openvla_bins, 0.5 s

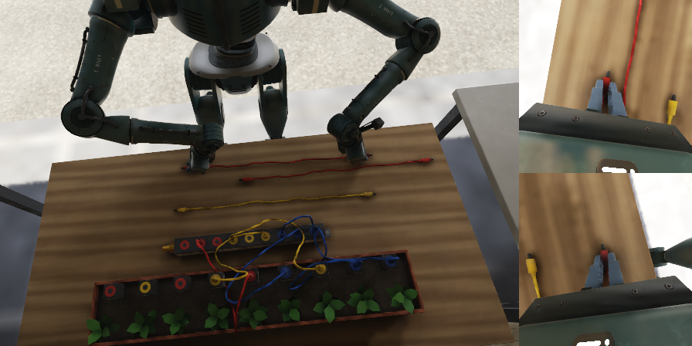R -225 -21 994, -47 37 80, -4 -92 40, 11. L 333 -59 985, 54 30 79, 6 92 -39, 11. Base. Camera 1729, -4 -40 -92

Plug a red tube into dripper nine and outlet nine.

132 123 95 125 135 129 0 113 120 99 124 122 127 0 128 128 128
